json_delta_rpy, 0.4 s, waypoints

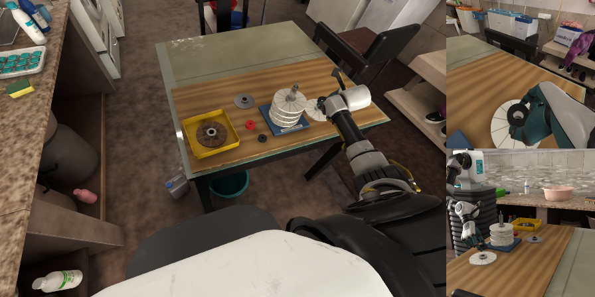R 501 -633 73, 47 16 -87, 33 -94 0, 25, tips 15 18 124, 15 72 125, 7 44 67, -10 40 60, -21 40 54. Base. Camera 69 -28 670, 48 -16 -86, -31 -95 0

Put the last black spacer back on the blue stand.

{"arm": {"position": {"x": 2.0, "y": 40.9, "z": 87.4}, "rotation": {"roll": 0.1, "pitch": 0.0, "yaw": 0.1}, "grip": 0.11, "thumb": {"thumb_x": 1.0, "thumb_y": 15.4, "thumb_z": -2.9}, "index": {"index_x": 1.7, "index_y": -14.8, "index_z": -3.0}, "middle": {"middle_x": 0.0, "middle_y": 0.0, "middle_z": -3.0}, "ring": {"ring_x": 0.0, "ring_y": 1.0, "ring_z": -3.0}, "little": {"little_x": 0.0, "little_y": 1.0, "little_z": -2.0}}}
